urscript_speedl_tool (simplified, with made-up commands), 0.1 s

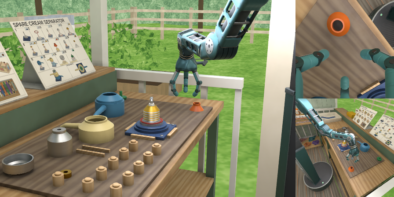R 162 386 1570, 0 100 -1, -10 -1 -99, 69, tips 0 -43 152, 37 21 152, -37 21 153. Base. Camera 491, 0 26 97, 100 0 0

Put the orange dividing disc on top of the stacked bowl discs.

speedl(in_tool([0.127, -0.132, 0.042, 0.00, -0.01, 0.18]), a=5)
rq_move(136)
set_thumb([0.000, 0.000, 0.000])
set_index([0.000, 0.000, 0.000])
set_middle([0.000, 0.000, 0.000])
set_base([0.000, 0.000, 0.00])
